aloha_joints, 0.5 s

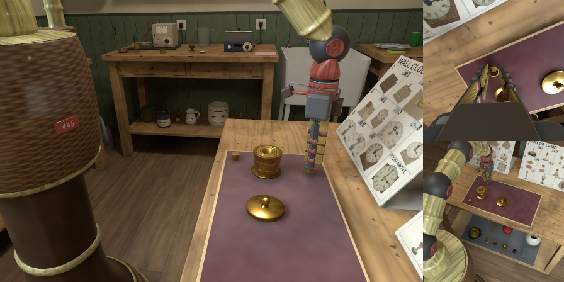R joints -25 65 21 52 0 41 25, 705 314 858, 0 0 -100, 1 -100 0, 27. Torso joints 420. Camera 797 -368 1223, -44 78 -44, 87 48 -2
[-0.434, 1.133, 0.363, 0.914, 0.000, 0.722, 0.429, 0.20, 0.420]

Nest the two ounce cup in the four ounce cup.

[-0.440, 0.866, 0.454, 1.154, 0.000, 0.659, 0.434, 0.15, 0.420]
